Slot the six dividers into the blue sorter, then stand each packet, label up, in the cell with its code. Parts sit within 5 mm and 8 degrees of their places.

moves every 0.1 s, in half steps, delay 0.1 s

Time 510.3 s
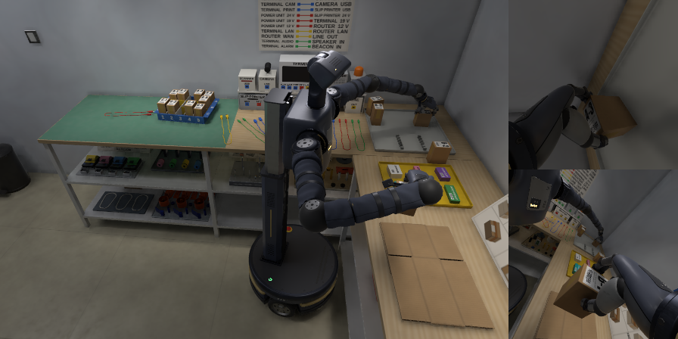C538 R625688455512594532532466588050t515513624i524579625m507579625r490543556l478541551e540672415 L750746688509587549402500518073t515498625i524409626m506409625r490460563l479460556e647681655

L495470496l501499498
L492452491r500500497l500500498
L482438478
L468436459r500499497l500500498
L456438443
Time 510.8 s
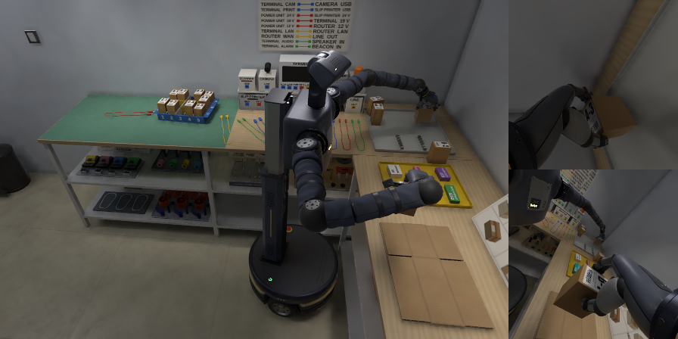C538 R625688455512594532532466588050t515513624i524579625m507579625r490543556l478541551e540672415 L746734683509587549402500518073t515498625i524410626m507410625r490460559l479460553e640674663

L449442432
L446448427r500499498l500499499
L444452424
L443458422
L441468419r499499499l500499499e474496516
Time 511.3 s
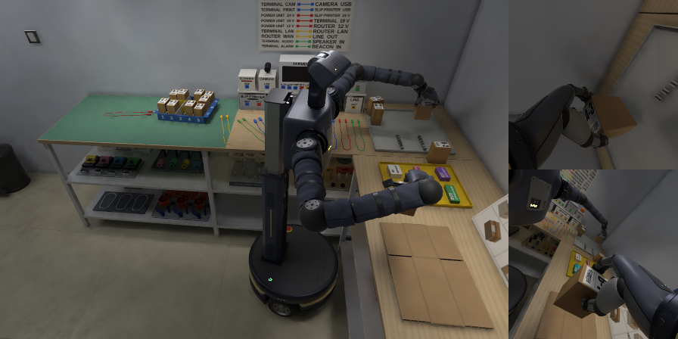C538 R625688455512594532532466588050t515513624i524579625m507579625r490543556l478541551e540672415 L732720664510586549402501518073t515498625i524410626m507410625r490458556l478459552e628673672

R500498500 L438476418
L437484416
L437490416
L438492414
L437490412
